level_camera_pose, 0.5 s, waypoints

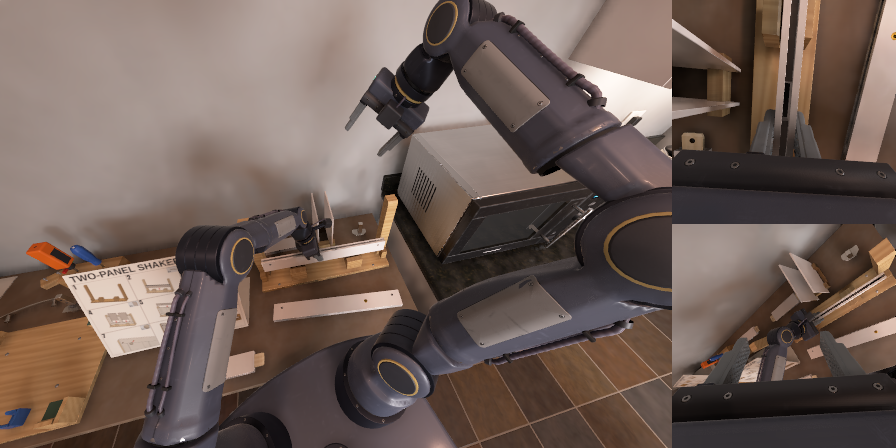R 67 243 462, -42 84 34, 81 52 -28, 80. L -63 706 463, 30 95 6, 22 -1 -98, 19. Base. Head -29 49. Camera 1597, 0 75 66, 100 0 0
R517561366458584534581552472080 L484676366530595506522499402019 B500500500 E500500

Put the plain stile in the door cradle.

L484679366530595507523500403000
